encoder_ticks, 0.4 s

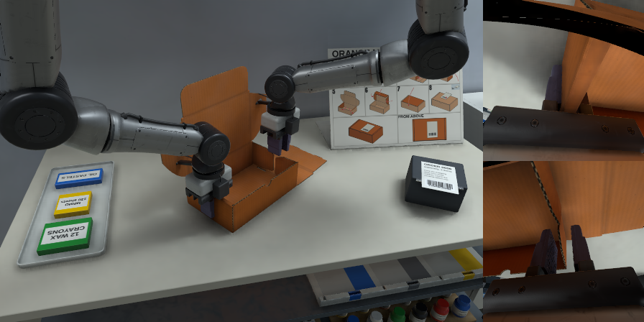R joints 3 29 -50 94 22 -73 23, 290 -179 88, 0 1 -100, 40 -92 -1, 22. L joints 13 18 -85 81 16 -66 102, 195 46 29, 0 1 -100, 40 -91 -1, 9. Torso joints 623. Base. Camera -447 237 587, 77 -33 -54, -39 -92 -1
2077,2378,1479,3112,2295,1217,2313,22,2197,2248,1085,2967,2231,1297,3204,9,623,0,0,2048

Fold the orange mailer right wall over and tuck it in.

1985,2474,1547,3194,2344,1269,2397,9,2226,2247,1040,2962,2249,1303,3107,0,623,0,0,2048
